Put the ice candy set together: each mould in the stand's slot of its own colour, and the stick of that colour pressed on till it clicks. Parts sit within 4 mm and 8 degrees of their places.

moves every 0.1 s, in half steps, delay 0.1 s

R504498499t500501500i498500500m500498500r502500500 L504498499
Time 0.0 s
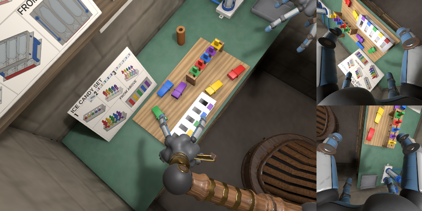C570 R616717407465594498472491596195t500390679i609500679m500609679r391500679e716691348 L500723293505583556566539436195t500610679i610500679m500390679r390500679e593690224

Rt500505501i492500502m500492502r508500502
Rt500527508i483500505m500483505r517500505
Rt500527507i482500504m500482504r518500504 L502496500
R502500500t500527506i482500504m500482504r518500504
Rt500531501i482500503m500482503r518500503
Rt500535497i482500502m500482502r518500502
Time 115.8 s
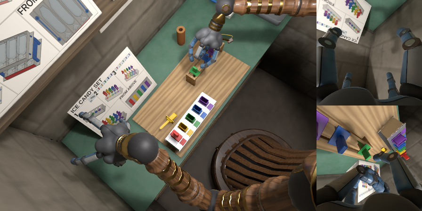C570 R522760394461579452451438439000t500535614i530500679m499492638r470500679e652696409 L427697288432571520541559431195t500610679i610500679m500390679r390500679e527727231

R494536489
R494534491t500499506
R495528493t500499505
R499520494e490502498
R501512496t500499506
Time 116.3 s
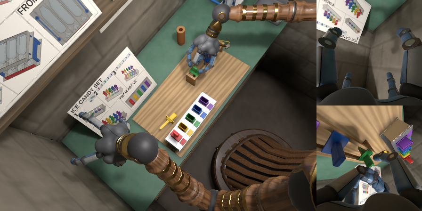C570 R520770391462579452450439439000t500535614i530500679m499493639r470500679e649699406 L427698288432571520541559431195t500610679i610500679m500390679r390500679e527727231

Rt500499507
hold
hold
Ri493500500r507500500
hold
Rt500499506i493500500r507500500
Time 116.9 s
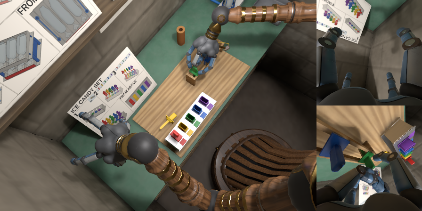C570 R520771391462579452450439439000t500535614i529500679m499492639r471500679e649699406 L427697288432571520541559431195t500610679i610500679m500390679r390500679e527727231

Rt500499505i493500500r507500500
Ri494500499r507500499
Rt500499506i495500499
Rt500500507i492500498r509500498
Ri490501497r510500497
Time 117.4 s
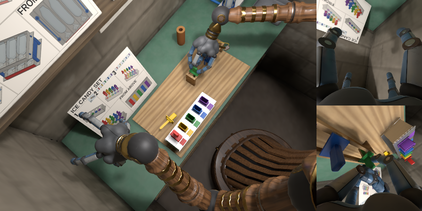C570 R520771391462579452450439439000t500535614i521500680m499492639r479500680e649699406 L427697288432571520541559431195t500610679i610500679m500390679r390500679e527727231

Ri489501497r511500496
R502500498i486500494r514500493
Ri485500493r515499493
Rt500499505i487499493
R502496498
R502476498
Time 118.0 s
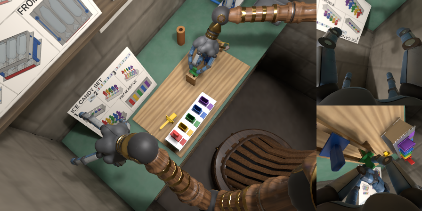C570 R520770391462579452450439439000t500535614i520501681m499493639r480500681e649699406 L427697288432571520541559431195t500610679i610500679m500390679r390500679e527727231

R502452498
R502426500
R501412494e503470525
R498410469e499470524
R496416442e495480515
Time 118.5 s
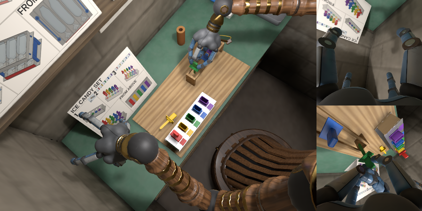C570 R520753390461579453450439439000t500535614i520500681m499492638r480500681e651695410 L427697288432571520541559431195t500610679i610500679m500390679r390500679e527727231

R491430418e487490505
R490444406e480496500
R489458397e475502495
R488464395e469506491
R488470395e466508487
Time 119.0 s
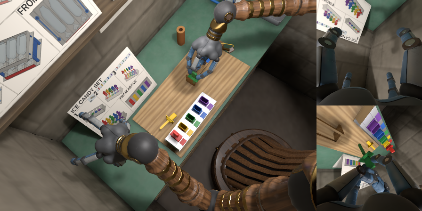C570 R516737366462579453450439439000t500535614i520500681m499492639r480500681e647692412 L427698288432571520541559431195t500610679i610500679m500390679r390500679e527727231

R488478393e463508484
R488488393e459512481
R488496393e458516477
R490510404500500502500e463520472
R493524419e471522471
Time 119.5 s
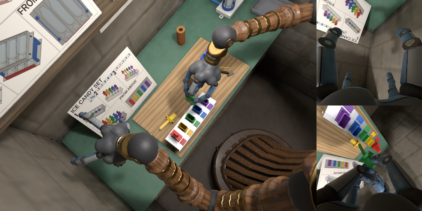C570 R512734337462579453450439439000t500535614i520500681m499492639r480500681e636695407 L427698288432571520541559431195t500610679i610500679m500390679r390500679e527727231

R497532446
R500532473
R504520493
R504506499
hold
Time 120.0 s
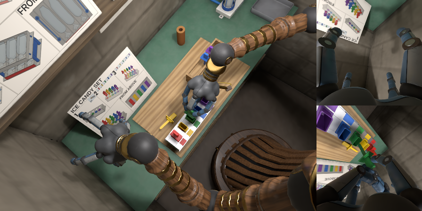C570 R511741326461579452450439439000t500535614i520500681m499492639r480500681e633700401 L427697288432571520541559431195t500610679i610500679m500390679r390500679e527727231

hold
R505506503499498504500
R509516506499498506500
R509530504499500504500
R506542499
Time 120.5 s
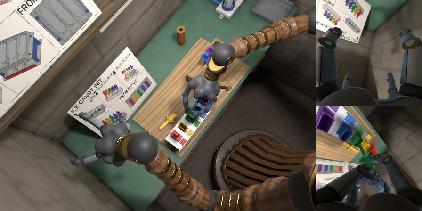C570 R511744327460578452452437439000t500535614i520500681m499492639r480500681e635701401 L427698288432571520541559431195t500610679i610500679m500390679r390500679e527727231

R502550498
R502550500
R502546500
R502536500e501506494
R504526499e501502496
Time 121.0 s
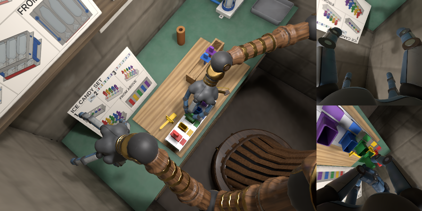C570 R511758327460578452452437439000t500535614i520500681m499492639r480499681e638707396 L427698288432571520541559431195t500610679i610500679m500390679r390500679e527727231

R504520499
R502516498
R502514500
R502514500
R502518498
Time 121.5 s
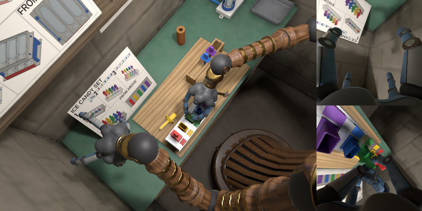C570 R512762327459577452452437439000t500535614i520502681m499492639r480502681e639707395 L427697288432571520541559431195t500610679i610500679m500390679r390500679e527727231

R502522498t500499506i496496497r503497497
R502522498i494493496r502495497
R502522498t500499507i492490495r502492497
R502520500i489489494r507491496
R504520501i486489493r510489495
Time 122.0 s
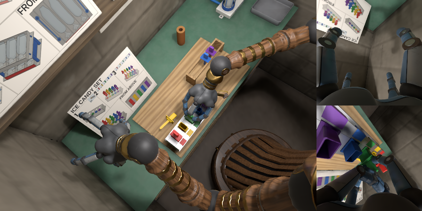C570 R511765327459577451453436440000t500535614i520503680m499492638r479502680e640709394 L427697287432571520541559431195t500610679i610500679m500390679r390500679e527727231

Rr513489494
R502512498
R502502498
R502494498
R504490501
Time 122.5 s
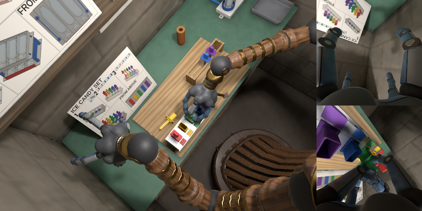C570 R511764327459577451453436440000t500535614i520500680m499492639r479499680e640709394 L427698288432571520541559431195t500610679i610500679m500390679r390500679e527727231

R504492501
Ri495507499r506509498
Ri493512498r509512497
Ri490512496r512511495
Ri486510493r514510493
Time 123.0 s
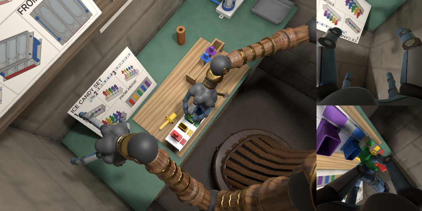C570 R511763327459578452452437439000t500535614i521503681m499492638r480503681e639708394 L427697288432571520541559431195t500610679i610500679m500390679r390500679e527727231

Ri484503492r515504492
Rt500499506i496503497r499503498
Ri503500499r493499500
Ri507498500r493497500
Ri507495500r493494500
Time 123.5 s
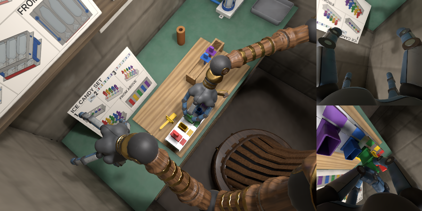C570 R511763327460578452452437439000t500535614i523509680m499492639r475507680e639708395 L427697288432571520541559431195t500610679i610500679m500390679r390500679e527727231

Rt500499507i507495501r494495500
Ri504495500r497496500
Rt500500508
Ri501497499r500498499
hold
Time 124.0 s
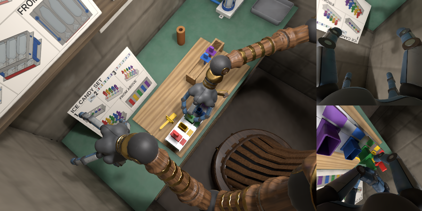C570 R511763327460578452452437439000t500535615i529502680m499493639r470501680e639708395 L427698288432571520541559431195t500610679i610500679m500390679r390500679e527727231

Rt500499506
Rt500498505
hold
Rt500499506
Rt500499507i507499499
hold
Rt500499508i517500505
Ri516500505
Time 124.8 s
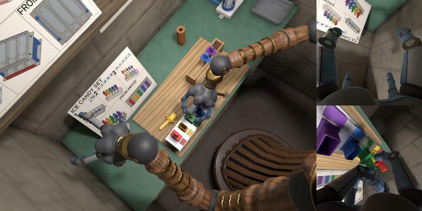C570 R511763327460578452452437439000t500535614i534500678m499492638r470501679e639708394 L427698288432571520541559431195t500610679i610500679m500390679r390500679e527727231

Ri517500504
Rt500499506i517500503
Rt500499505i517500502
Ri518500501
Rt500499506i518500500
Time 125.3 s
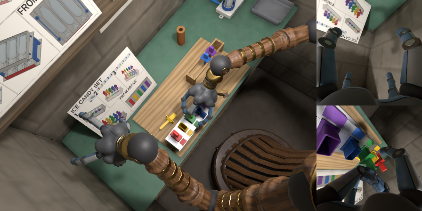C570 R511763327460578452452437439000t500535614i559500685m499493639r470501679e639708395 L427698288432571520541559431195t500610679i610500679m500390679r390500679e527727231

Rt500499507i518500499
Ri518500498
Ri518500498
Ri518500497
R504496501i517500496
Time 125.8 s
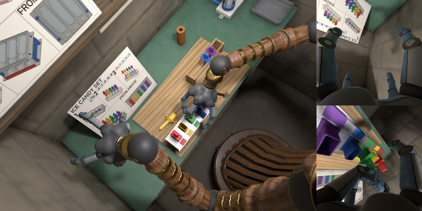C570 R511763327460578452452437439000t500535614i587500684m499492638r470501679e639708395 L427698288432571520541559431195t500610679i610500679m500390679r390500679e527727231

R507480504t500499506i515500496
R512458511t500499505i511500497
R510438521i507500498e500476529
R502426529500502500500t500499506i504500499e493468533
R483430543500504498500t500500507e477462532
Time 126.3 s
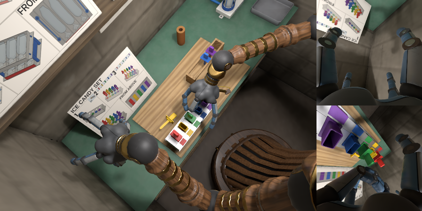C570 R513755330459578452452437439000t500535614i608500679m499492639r470501679e640706398 L427698288432571520541559431195t500610679i610500679m500390679r390500679e527727231

R461440557500504498500e461458528
R441466565500504498500e451460520
R430492567500504498500e445466511
R428520558502504498500e443476498
R428542548502506500500e444488486
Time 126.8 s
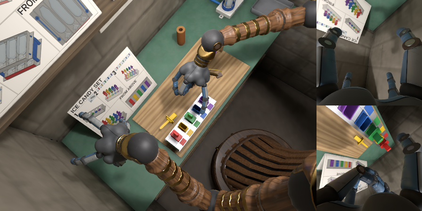C570 R498744347459579454448439440000t500535614i610500679m499492638r470501679e626694404 L427698288432571520541559431195t500610679i610500679m500390679r390500679e527727231

R436564533502506500500t500499508e446498474
R444578521502506500500e450506467
R453588508502506500500e453512461
R461594500502506500500e456516456
R471590492504506501500e463518455
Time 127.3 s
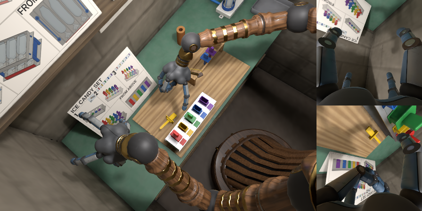C570 R482761354459580456445440442000t500535614i610500679m499492638r470500679e615694398 L427698288432571520541559431195t500610679i610500679m500390679r390500679e527727231

R480582488504506501500e468516458
R488566489504506501500
R493546492
R499526494502502500500
hold
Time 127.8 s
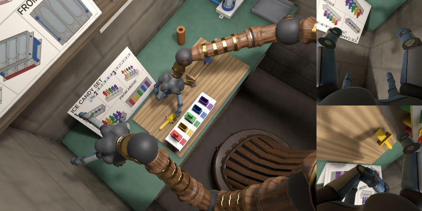C570 R476781352458581459442441444000t500536614i610500679m499492637r470500679e607698388 L427698288432571520541559431195t500610679i610500679m500390679r390500679e527727231

hold
hold
R501510496
R497524493500502500500
R494532489
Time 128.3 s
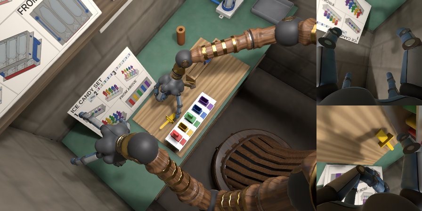C570 R475783351458581459442441444000t500536614i610500679m499492637r470500679e606698387 L427697288432571520541559431195t500610679i610500679m500390679r390500679e527727231

R494536491
R496536491
R496532491
R499522496
R500512498
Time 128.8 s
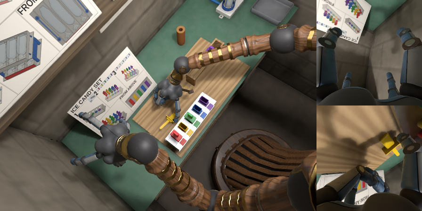C570 R473794348458581459442441444000t500535614i610500679m499492638r470500679e601700379 L427698288432571520541559431195t500610679i610500679m500390679r390500679e527727231

hold
R502498498
hold
hold
Ri498500499
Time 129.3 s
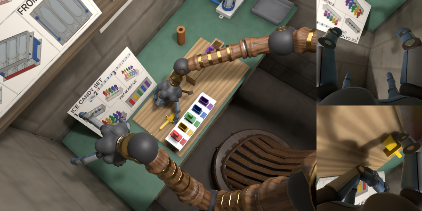C570 R473795348457581459441441444000t500535614i610500679m499492638r470500679e601700379 L427697288432571520541559431195t500610679i610500679m500390679r390500679e527727231

Ri495500501
Ri494500501
Ri493500501
Ri494500501
Ri494500501
Ri494500500
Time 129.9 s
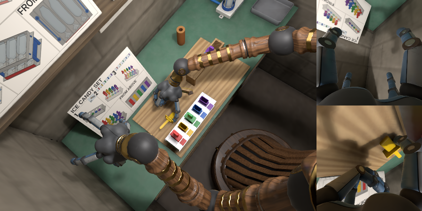C570 R473795348457581459442441444000t500535614i601500680m499492638r470500679e601700379 L427698288432571520541559431195t500610679i610500679m500390679r390500679e527727231

hold
Ri495500500
Ri494500500
Ri494500499
Ri494500499
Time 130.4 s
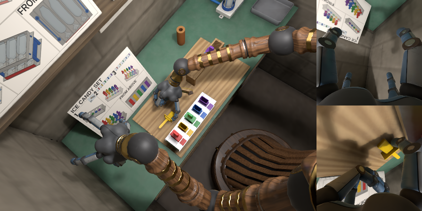C570 R473795348457581459442441444000t500536614i591500680m499492637r470500679e601700379 L427698288432571520541559431195t500610679i610500679m500390679r390500679e527727231

hold
Ri483500501
Ri483500501
Ri483500500
Ri483500499
